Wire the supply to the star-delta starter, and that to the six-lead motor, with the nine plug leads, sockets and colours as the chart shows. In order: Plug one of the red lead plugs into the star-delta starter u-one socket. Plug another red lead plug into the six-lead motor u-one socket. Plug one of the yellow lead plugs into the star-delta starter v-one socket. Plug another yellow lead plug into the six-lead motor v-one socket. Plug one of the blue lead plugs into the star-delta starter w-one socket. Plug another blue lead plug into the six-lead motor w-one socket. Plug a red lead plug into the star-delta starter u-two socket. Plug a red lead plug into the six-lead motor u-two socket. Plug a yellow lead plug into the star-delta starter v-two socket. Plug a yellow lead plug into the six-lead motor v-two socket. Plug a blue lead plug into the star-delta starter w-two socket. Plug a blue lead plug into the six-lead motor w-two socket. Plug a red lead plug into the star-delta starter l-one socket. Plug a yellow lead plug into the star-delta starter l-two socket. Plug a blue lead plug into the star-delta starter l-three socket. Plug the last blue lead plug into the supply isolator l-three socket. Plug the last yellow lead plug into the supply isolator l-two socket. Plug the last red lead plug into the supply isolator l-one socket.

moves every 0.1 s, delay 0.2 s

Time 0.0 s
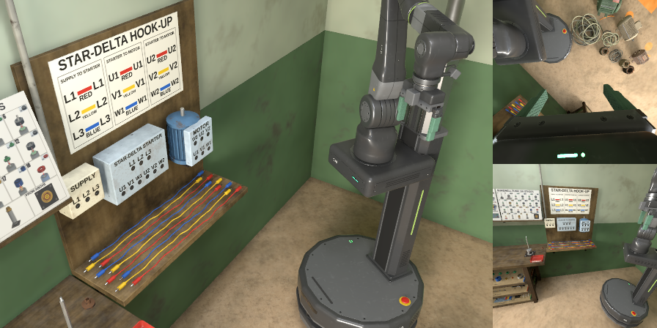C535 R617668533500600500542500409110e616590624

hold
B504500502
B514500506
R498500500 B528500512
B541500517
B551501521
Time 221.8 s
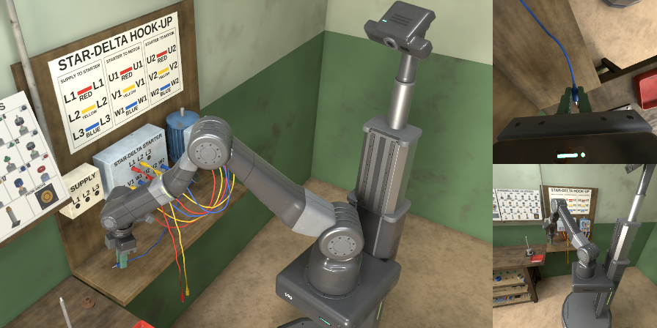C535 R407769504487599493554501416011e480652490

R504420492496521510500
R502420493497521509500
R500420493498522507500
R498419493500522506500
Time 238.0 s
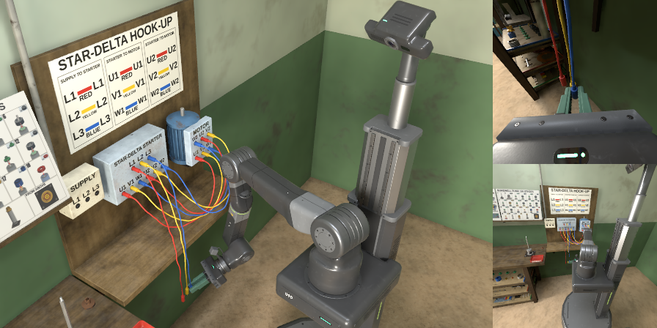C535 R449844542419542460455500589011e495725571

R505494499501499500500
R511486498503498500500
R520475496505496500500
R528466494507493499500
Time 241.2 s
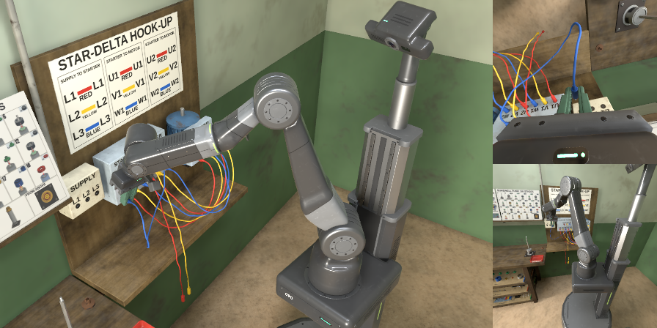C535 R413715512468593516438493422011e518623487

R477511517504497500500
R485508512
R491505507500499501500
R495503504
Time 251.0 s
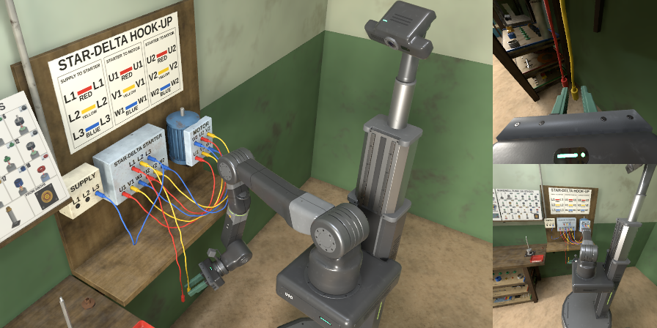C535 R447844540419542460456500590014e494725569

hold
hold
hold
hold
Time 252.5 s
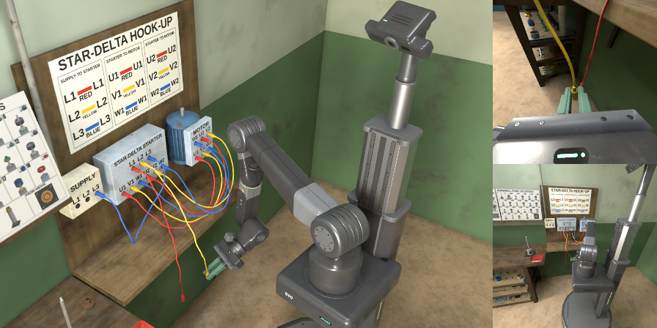C535 R467818536427552456441482579011e503693572

R504454467521481498500
R502454466522481499500
R501455465522481499500
R501455466522481498500
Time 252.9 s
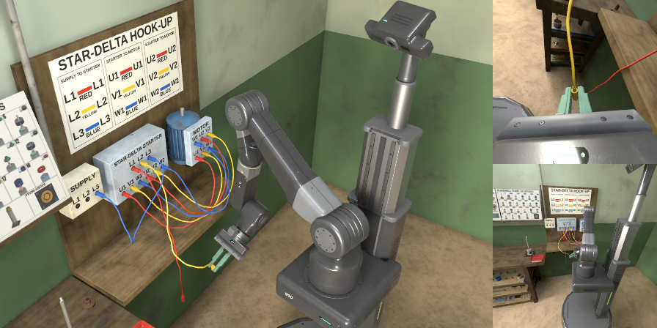C535 R472797524439567457423464553011e502663555

R499454467522482498500
R496454470521482499500
R487454475520483499500
R477454482519484498500
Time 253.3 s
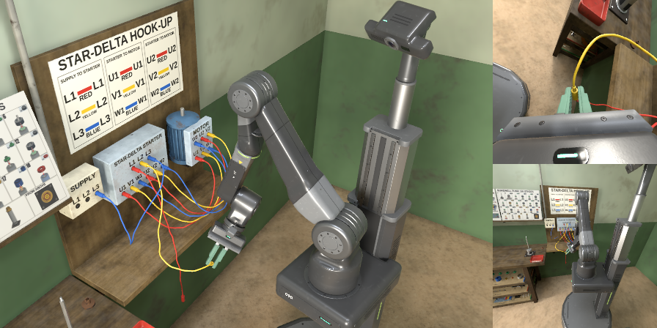C535 R472777509452581467412454515011e507635522

R467453488518485499500
R459452493517487500500
R456452495516487499500
R455451496516487499500
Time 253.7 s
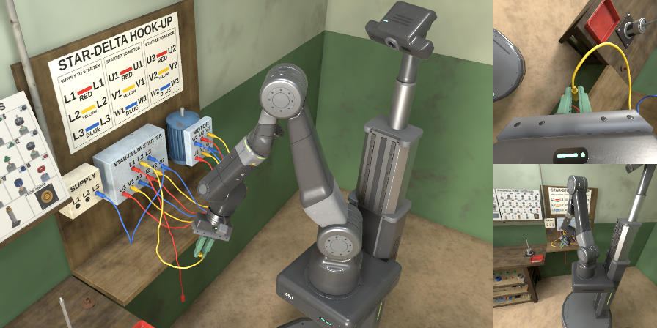C535 R463757501460590480412457480011e524620494

R454451497517487500500
R454451497517486500500
R455453497516486499500
R455456499516487499500
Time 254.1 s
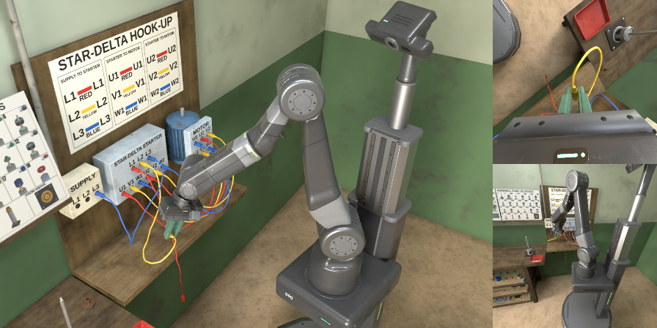C535 R443735499464593495419466453011e531617487

R453466505516487500500
R452479511515487500500
R451495520514488500500
R453507526513490500500
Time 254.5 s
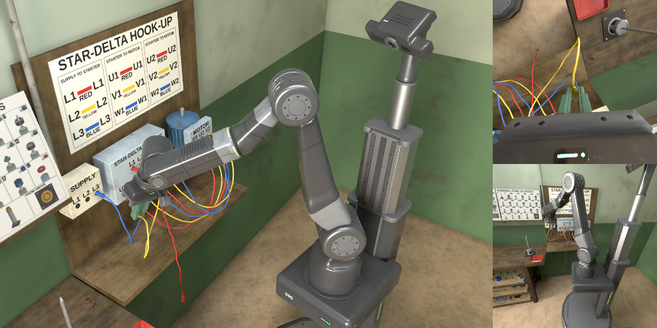C535 R423717499465593511430482431011e525620484

R458513527510492500500
R465514524507494500500
R475511518504497501500
R484508512502499501500
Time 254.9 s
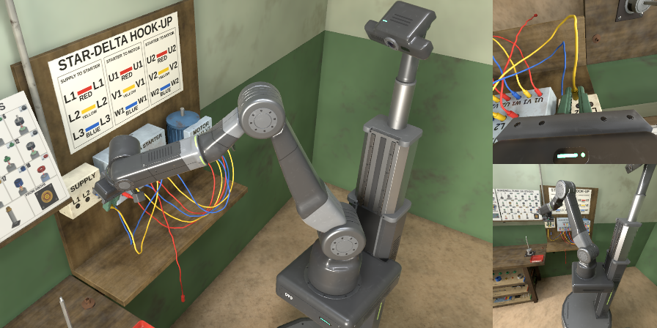C535 R402718509464590522442497419011e507628484

R491505507
R495503505
R499501503
hold
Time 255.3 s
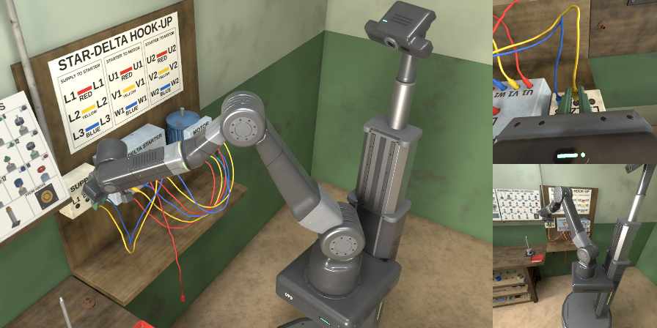C535 R393722515463589525444500417011e499634486

hold
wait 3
R503499500
hold
hold
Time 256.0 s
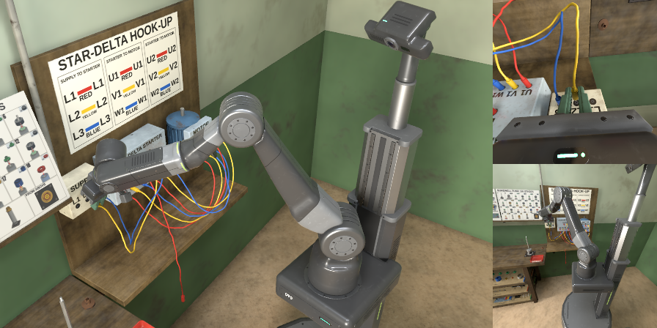C535 R393722515462589525444500417011e498634487

hold
R498499501500499500500
R496499502
R494499503
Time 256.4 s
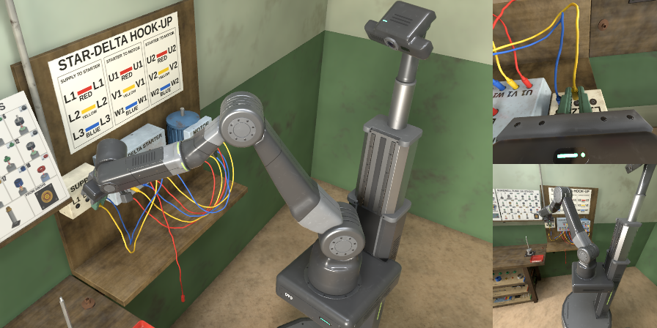C535 R393722515462589525444500417011e499634487

R494499504
R494499505
R494498505
R493499506
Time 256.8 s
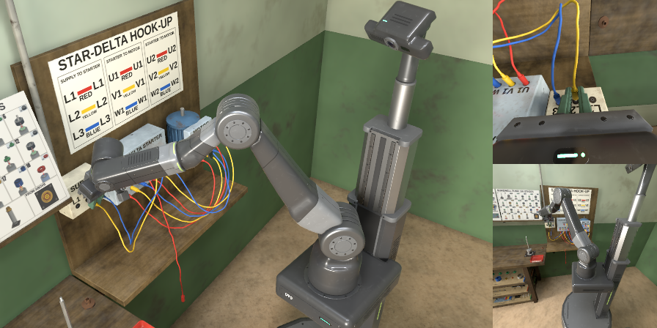C535 R390722517463589525445500416011e497636487

R493499506
R492499506
R493499506
R493499505
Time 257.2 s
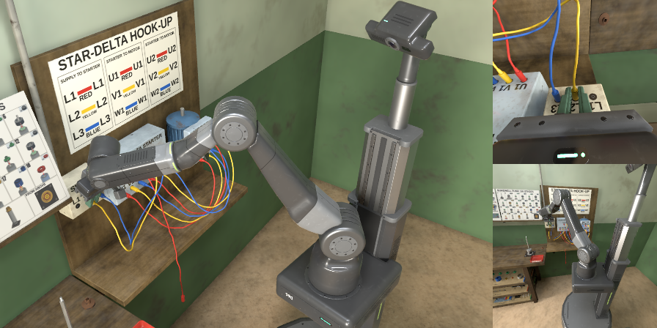C535 R388722518463590524445500416011e494638488

hold
hold
R497499502
R499499500501500502515
R500499500501500501508
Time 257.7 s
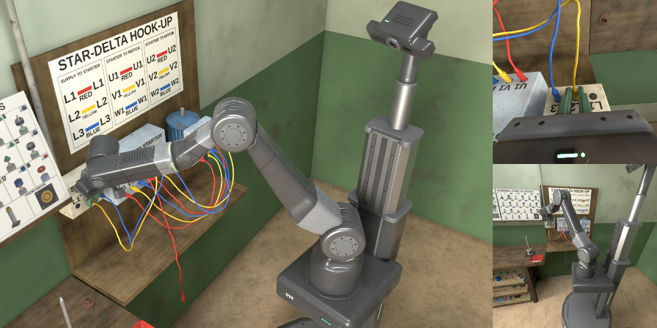C535 R388722518464590524445500417011e493638488

hold
R500499501500500501500
hold
hold
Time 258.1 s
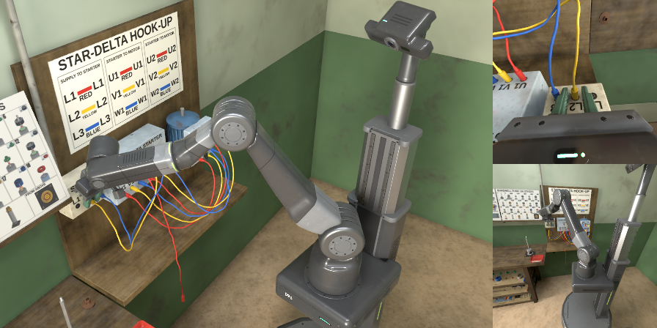C535 R387723519463590525445501417026e494638488

R502497499
R503494499
R506490497
R514485493498501500500
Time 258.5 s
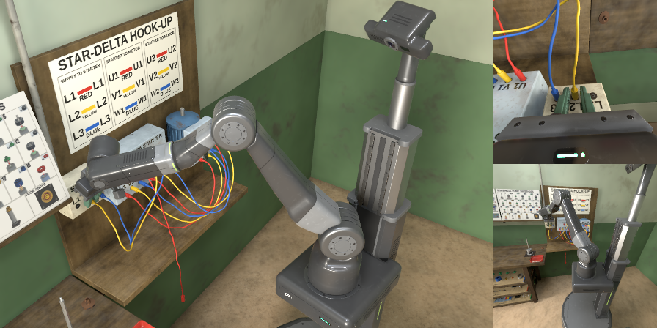C535 R387722518463589525445500417019e494638488

R523482489497503500500
R535482485494505501500
R545486481491507501511
R554491479489509500500
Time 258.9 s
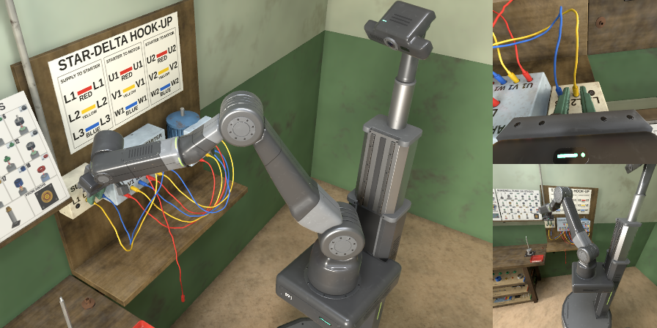C535 R393717516463590523443498418019e500633487

R558498479487511500500
R558506483485512501500
R556513489484513501540
R553523498483514500540
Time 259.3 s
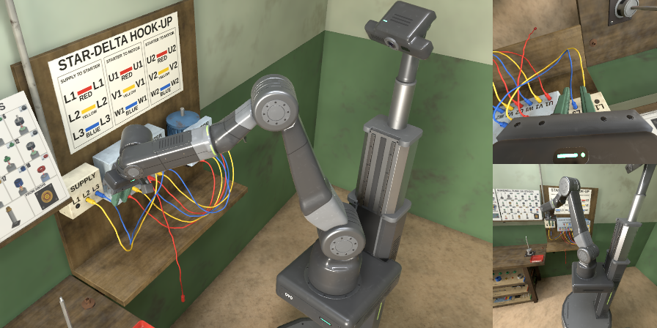C535 R415713507464592514433485427019e519622486

R550532506482515500538
R548539511481516500500
R547541513480516501500
R547542513480516501500
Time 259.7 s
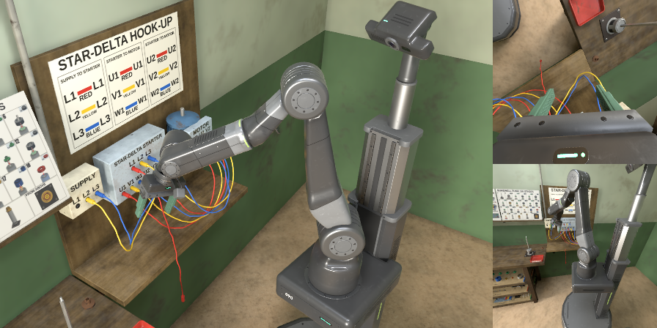C535 R438723506464593497420468449089e534617488

R547541514481516500500
R546542514481516500500
R544542513481516501500
R538543514480517501500
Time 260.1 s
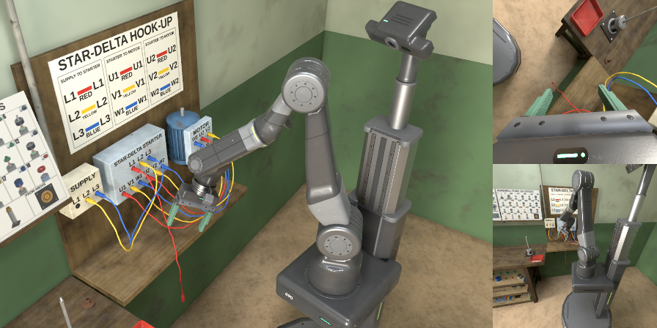C535 R458741512460589479412456482089e534617495

R530544516480517501500
R519547518480517501500
R509548519479517501500
R503549520479517501500
